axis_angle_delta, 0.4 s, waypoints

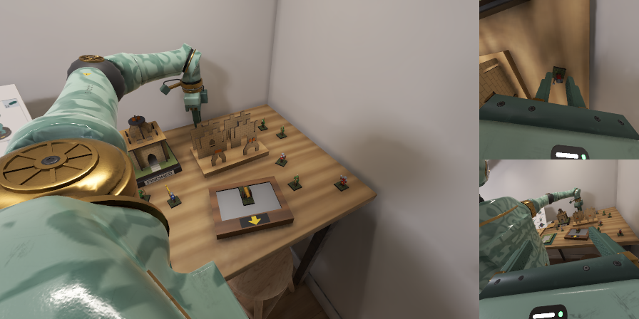R 353 -135 1144, -18 98 -7, 98 17 -12, 110. L 394 691 900, 1 0 -100, 53 85 1, 28. Base. Head 55 43. Camera 134 68 1330, 42 59 -68, 81 -58 0

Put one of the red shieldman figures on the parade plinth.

right position: 0.0 0.0 0.0; rotation: 0.40 -0.91 0.14 0.1
left position: 0.0 0.0 -1.5; rotation: 0.55 -0.82 0.17 0.1
base: 0.0 0.0 0.0
